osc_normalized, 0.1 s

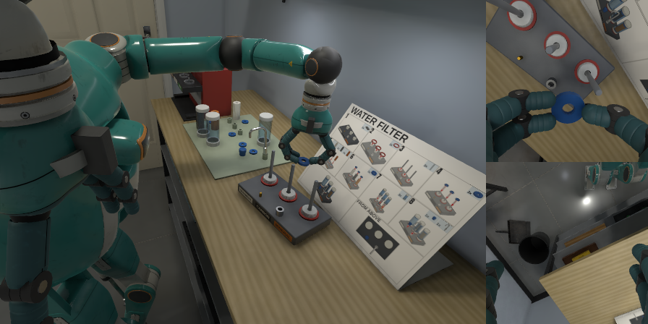R 260 -320 350, 0 0 -100, 0 100 0, 126, tips 0 -75 146, 12 74 147, -12 74 147. L 544 100 194, -1 0 -100, 96 -26 -1, 23, tips 0 22 130, 12 -18 131, -12 -17 131. Base. Camera 398 -478 571, -1 83 -56, 100 4 5

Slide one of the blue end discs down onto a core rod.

[0.000, 0.000, 0.000, 0.000, 0.000, 0.000, -1.00, 0.000, 0.000, 0.000, 0.000, 0.000, 0.000, 0.000, 0.000, 0.000, 0.057, -0.052, -0.051, -0.002, 0.000, 0.010, 0.87, 0.000, 0.000, 0.000, 0.000, 0.000, 0.000, 0.000, 0.000, 0.000, 0.000, 0.000, 0.000]
